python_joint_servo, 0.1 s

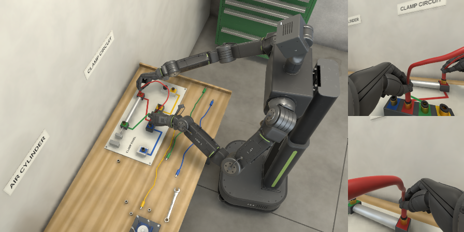R joints 52 13 -52 53 33 -15 57, 738 -36 93, 39 64 -66, 91 -19 36, 0, tips 13 35 105, 20 40 105, 7 47 106, -8 36 47, -18 35 43. L joints 26 25 -36 94 0 -36 81, 635 107 92, 51 -55 -66, -86 -37 -36, 0, tips 14 -36 105, 20 -41 105, 7 -46 106, -8 -36 47, -18 -35 43. Torso joints 799. Base. Camera 344 1001 1600, 11 -51 -85, -98 -18 -1
right.servo_j([0.907, 0.233, -0.913, 0.919, 0.571, -0.255, 0.999])
right.gripper.move(0.000)
right.move_thumb(0.013, 0.035, 0.105)
right.move_index(0.020, 0.040, 0.105)
right.move_middle(0.007, 0.047, 0.106)
right.move_ring(-0.008, 0.036, 0.047)
right.move_little(-0.018, 0.035, 0.043)
left.servo_j([0.451, 0.444, -0.620, 1.642, -0.007, -0.626, 1.412])
left.gripper.move(0.000)
left.move_thumb(0.014, -0.036, 0.105)
left.move_index(0.020, -0.041, 0.105)
left.move_middle(0.007, -0.046, 0.106)
left.move_ring(-0.008, -0.036, 0.047)
left.move_little(-0.018, -0.035, 0.043)
torso.move(0.799)
base.move(0.000, 0.000, 0.000)

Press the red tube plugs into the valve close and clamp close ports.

right.servo_j([0.899, 0.238, -0.895, 0.951, 0.551, -0.293, 1.007])
right.move_thumb(0.013, 0.027, 0.104)
right.move_index(0.021, 0.053, 0.106)
right.move_middle(0.006, 0.053, 0.105)
right.move_ring(-0.008, 0.036, 0.052)
right.move_little(-0.017, 0.033, 0.048)
left.servo_j([0.457, 0.451, -0.624, 1.655, 0.014, -0.650, 1.406])
left.move_thumb(0.012, -0.027, 0.104)
left.move_index(0.021, -0.053, 0.105)
left.move_middle(0.006, -0.053, 0.104)
left.move_ring(-0.008, -0.033, 0.052)
left.move_little(-0.017, -0.033, 0.049)
torso.move(0.798)
